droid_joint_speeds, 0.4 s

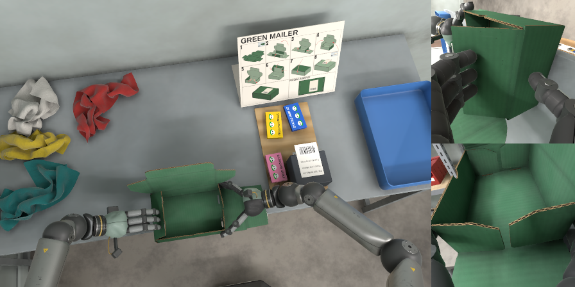R joints 44 31 -67 78 -38 27 127, 537 53 48, 2 95 -30, 99 -5 -10, 126, tips 0 -85 139, 23 86 139, 0 85 139, -23 84 139. L joints 75 64 -100 81 -44 51 26, 523 278 98, -1 -84 -54, 0 54 -84, 61, tips 0 40 145, 23 -38 147, 0 -39 147, -23 -39 146. Torso joints 750. Base. Camera 349 106 1302, 31 -6 -95, -17 -99 0

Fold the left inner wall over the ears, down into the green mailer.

[0.00, 0.00, 0.00, 0.00, 0.00, 0.00, 0.00, 0.00, 0.000, 0.003, 0.001, 0.000, 0.000, 0.000, 0.000, -0.007, 0.004, 0.000, -0.007, 0.003, 0.01, 0.00, 0.00, 0.02, -0.01, -0.03, 0.00, 0.51, 0.000, 0.000, 0.000, 0.000, -0.003, -0.001, 0.000, 0.000, 0.000, 0.000, 0.000, 0.000, 0.000, 0.000, 0.000, 0.000]
